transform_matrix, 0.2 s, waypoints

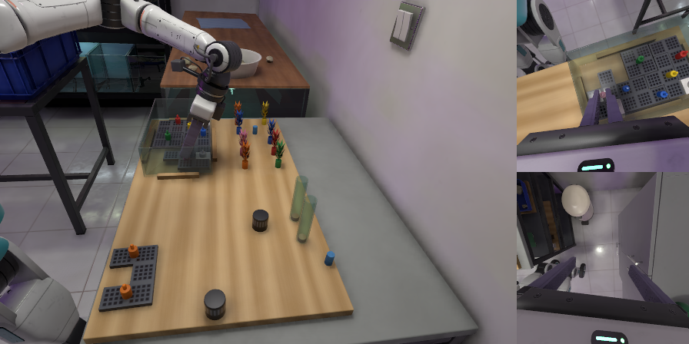R 460 -420 233, 0 0 -100, 0 -100 0, 128. L 333 429 65, -38 -2 -93, -5 100 0, 14. Base. Camera 542 -206 486, -3 81 -59, 100 8 6
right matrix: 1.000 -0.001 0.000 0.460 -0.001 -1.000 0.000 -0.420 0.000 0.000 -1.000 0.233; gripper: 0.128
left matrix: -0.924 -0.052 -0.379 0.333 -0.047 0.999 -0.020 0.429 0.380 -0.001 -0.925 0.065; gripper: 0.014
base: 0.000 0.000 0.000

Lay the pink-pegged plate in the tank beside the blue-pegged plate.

left matrix: -0.926 -0.059 -0.372 0.335 -0.055 0.998 -0.021 0.428 0.373 0.001 -0.928 0.058; gripper: 0.000
